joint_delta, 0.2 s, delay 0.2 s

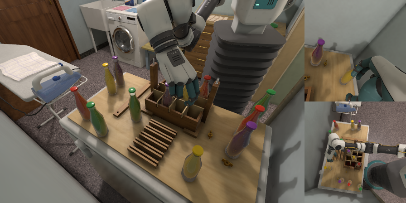R joints 50 26 79 53 -100 -29, 589 -328 1131, -2 11 -99, 79 62 5, 39, tips 15 20 124, 24 74 125, 7 74 125, -10 40 66, -21 39 60. Torso joints 448. Base. Camera 922 -351 1425, -70 -15 -70, -18 98 -3

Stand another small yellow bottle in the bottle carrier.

R597362301243636561501t500500500i500500500m500499500r500500500l500500500 B500500500
